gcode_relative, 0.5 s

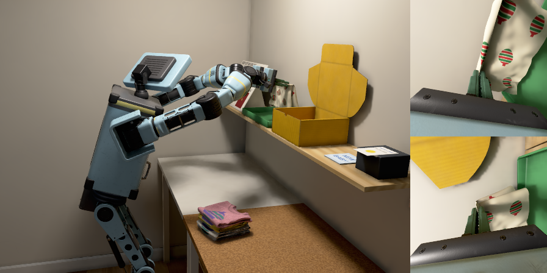R 772 -78 1399, 97 9 -21, -21 -1 -98, 3. L 760 71 1399, 98 2 -21, -21 -4 -98, 3. Base. Camera 24 -1910 1636, 18 95 -25, 98 -18 1

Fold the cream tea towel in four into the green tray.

T1 G91 G1 X0.8 Y0.1 Z-15.6 A0.0 B0.0 C0.0 S0.0
T2 G91 G1 X0.8 Y0.1 Z-15.7 A0.0 B0.0 C0.0 S5.5
